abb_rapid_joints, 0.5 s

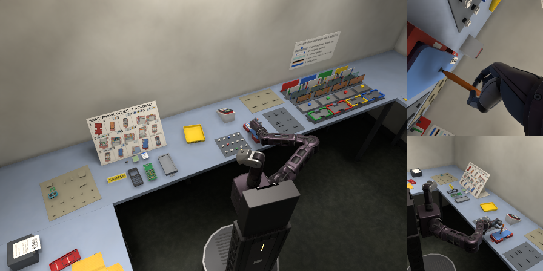R joints 116 63 -121 124 5 -59 18, 578 -264 930, 76 -63 -17, 65 76 2, 2, tips 14 28 91, 16 46 93, 5 38 53, -9 36 48, -18 35 43. Torso joints 461. Base. Camera -716 481 2276, 67 -20 -72, -27 -96 1
MoveAbsJ [115.6,63.0,-121.4,124.0,5.3,-59.3,17.8], vmax, fine, tool0;
g_MoveTo 1.5;
Set_thumb [14.5,27.6,90.8];
Set_index [16.4,46.0,92.6];
Set_middle [5.5,37.6,53.3];
Set_ring [-8.9,35.6,47.6];
Set_little [-18.1,35.2,43.1];
Set_torso [461.2];
Set_base [0.0,0.0,0.0];

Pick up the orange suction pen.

MoveAbsJ [115.8,62.8,-122.2,124.0,4.8,-59.3,18.5], vmax, fine, tool0;
g_MoveTo 0.0;
Set_thumb [16.5,35.8,86.5];
Set_index [17.4,38.4,87.7];
Set_middle [5.5,37.6,53.0];
Set_ring [-8.8,35.6,47.3];
Set_little [-17.9,34.4,42.9];
Set_torso [460.3];
Set_base [0.0,-0.1,0.0];
